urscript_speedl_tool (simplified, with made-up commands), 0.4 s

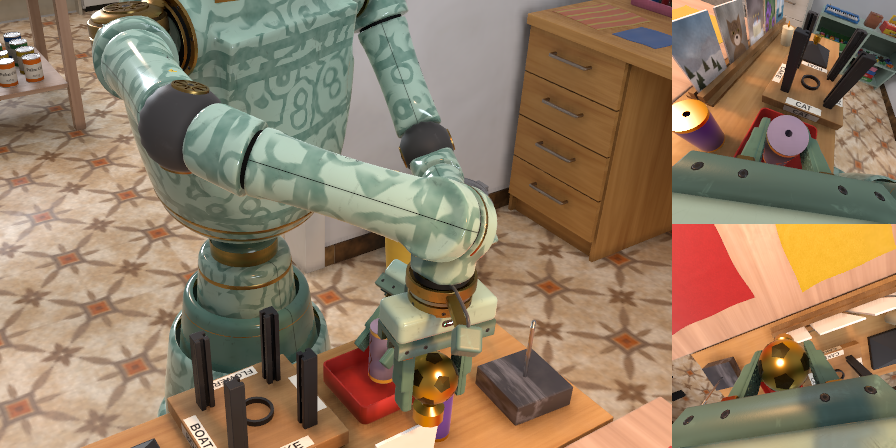R 107 610 668, 0 100 0, -92 0 -40, 54. L 63 739 887, -61 57 -55, -67 -1 74, 39. Base. Camera 816, 1 52 85, 100 -1 0

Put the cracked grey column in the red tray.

right: speedl(in_tool([0.000, 0.000, 0.000, 0.00, 0.00, 0.00]), a=5)
right: rq_move(153)
left: speedl(in_tool([-0.035, 0.000, 0.023, 0.00, 0.00, 0.00]), a=5)
left: rq_move(190)
set_base([0.000, 0.000, 0.000])
